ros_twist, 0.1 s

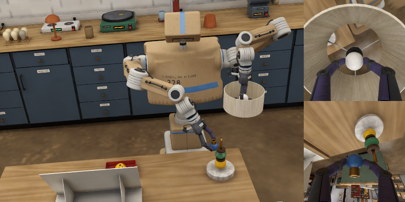R 488 80 213, 26 50 -82, -89 45 -1, 37, tips 0 -26 146, 0 28 146. L 265 276 332, 0 -1 -100, -91 42 0, 40, tips 0 29 146, 0 -28 147. Base. Camera 1934 -184 1328, -86 0 -51, 4 100 -7

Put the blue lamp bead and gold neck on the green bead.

right_twist: {linear: {x: -0.124, y: 0.123, z: 0.107}, angular: {x: 0.00, y: -0.01, z: 0.13}}
right_gripper: {position: 0.022}
right_thumb: {thumb_x: 0.000, thumb_y: 0.000, thumb_z: 0.000}
right_index: {index_x: 0.000, index_y: 0.000, index_z: 0.000}
left_twist: {linear: {x: -0.004, y: -0.001, z: 0.001}, angular: {x: 0.00, y: 0.00, z: 0.00}}
left_gripper: {position: 0.025}
left_thumb: {thumb_x: 0.000, thumb_y: 0.000, thumb_z: 0.000}
left_index: {index_x: 0.000, index_y: 0.000, index_z: 0.000}
cmd_vel: {linear: {x: 0.000, y: 0.000}, angular: {z: 0.00}}
